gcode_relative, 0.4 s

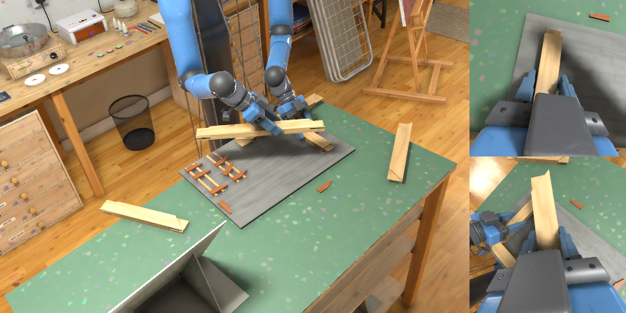R 488 -149 166, 39 54 -74, 81 -59 0, 45. L 449 9 31, 68 3 -73, 4 -100 0, 49. Base. Camera 1387 -829 1028, -66 38 -65, 58 81 -11

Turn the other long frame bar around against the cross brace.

T1 G91 G1 X45.8 Y82.9 Z-41.2 A0.2 B0.0 C11.3 S34.8
T2 G91 G1 X-30.9 Y7.8 Z60.2 A-3.7 B6.0 C-6.1 S48.9
